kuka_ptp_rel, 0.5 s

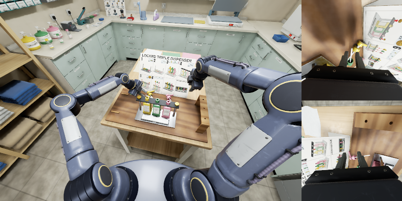R joints -9 22 -5 90 -27 51 106, 557 -245 205, 36 -4 -93, -93 2 -36, 34. L joints 28 68 63 75 -55 54 -94, 624 61 72, 21 -56 -80, 76 -43 49, 22. Torso joints 523. Base. Camera 51 1 673, 64 1 -77, 1 -100 0

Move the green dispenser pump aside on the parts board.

R: PTP_REL {A1 -0.02, A2 -0.04, A3 0.00, A4 0.05, A5 -0.02, A6 -0.01, A7 0.03}
L: PTP_REL {A1 -1.94, A2 3.20, A3 -2.19, A4 -1.44, A5 -1.55, A6 -3.15, A7 0.06}
